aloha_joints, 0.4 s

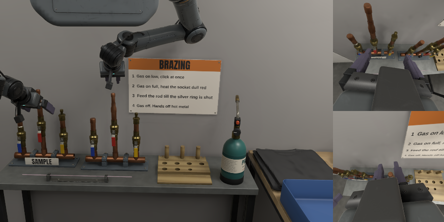R joints 50 38 -103 129 -29 -103 135, 362 -123 1167, 77 -16 -62, -19 -98 2, 31. L joints -29 29 -13 115 -17 -24 18, 375 172 1062, 67 -42 -62, -53 -85 0, 94. Torso joints 728. Base. Camera -935 152 1472, 88 -35 -32, -36 -93 3
[-0.502, 0.500, -0.222, 2.012, -0.296, -0.419, 0.308, 1.00, 0.880, 0.655, -1.790, 2.254, -0.509, -1.805, 2.365, 0.33, 0.728, 0.000, 0.000, 0.000]

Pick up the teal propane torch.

[-0.502, 0.500, -0.222, 2.012, -0.296, -0.418, 0.308, 1.00, 0.880, 0.655, -1.789, 2.254, -0.509, -1.805, 2.365, 0.33, 0.728, 0.001, 0.011, -0.116]
